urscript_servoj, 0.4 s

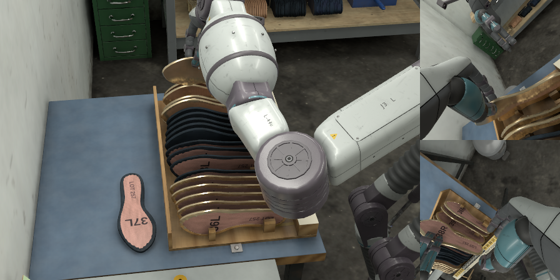R joints 26 104 -25 125 131 -47 94, 474 -315 193, 0 96 -26, 9 -26 -96, 55, tips 21 20 153, 29 96 155, 5 95 155. L joints 91 24 -74 115 63 -65 -6, 588 -177 180, 26 -3 -97, -3 100 -3, 3, tips 22 -45 153, 30 -68 155, 7 -69 154. Torso joints 478. Base. Camera 712 1062 993, -10 -75 -66, -99 12 1
servoj([0.4560, 1.8088, -0.4411, 2.1874, 2.2781, -0.8250, 1.6447]) # right
rq_move(136) # right
set_thumb([0.021, 0.020, 0.153]) # right
set_index([0.029, 0.096, 0.155]) # right
set_middle([0.005, 0.095, 0.155]) # right
servoj([1.5925, 0.4125, -1.2862, 1.9994, 1.0945, -1.1275, -0.1050]) # left
rq_move(249) # left
set_thumb([0.022, -0.045, 0.153]) # left
set_index([0.030, -0.068, 0.155]) # left
set_middle([0.007, -0.069, 0.154]) # left
set_torso([0.478])
set_base([0.000, 0.000, 0.0000])

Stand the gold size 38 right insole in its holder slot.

servoj([0.4575, 1.8105, -0.4433, 2.1886, 2.2791, -0.8233, 1.6437]) # right
rq_move(174) # right
set_thumb([0.021, 0.027, 0.153]) # right
set_index([0.029, 0.086, 0.155]) # right
set_middle([0.005, 0.087, 0.155]) # right
servoj([1.5420, 0.4196, -1.3232, 2.0155, 0.9840, -1.0978, -0.0911]) # left
rq_move(255) # left
set_thumb([0.023, -0.060, 0.148]) # left
set_index([0.029, -0.058, 0.151]) # left
set_middle([0.007, -0.064, 0.152]) # left
set_base([0.000, 0.000, -0.0002])
